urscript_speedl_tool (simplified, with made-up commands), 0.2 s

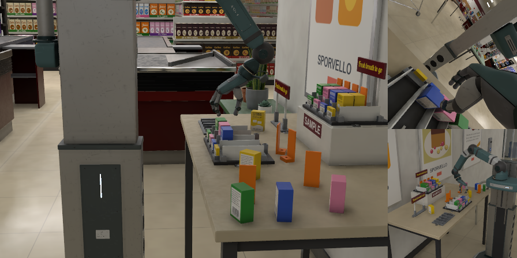R 119 353 1682, -2 99 17, -100 0 -7, 44, tips 15 17 124, 21 76 126, 4 77 125. Base. Camera 1348, 0 24 97, 100 -1 0

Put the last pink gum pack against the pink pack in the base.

speedl(in_tool([0.000, 0.000, 0.000, 0.00, 0.00, 0.00]), a=5)
rq_move(140)
set_thumb([0.000, 0.000, 0.000])
set_index([0.000, 0.000, 0.000])
set_middle([0.000, 0.000, 0.000])
set_base([-0.098, 0.001, -0.06])
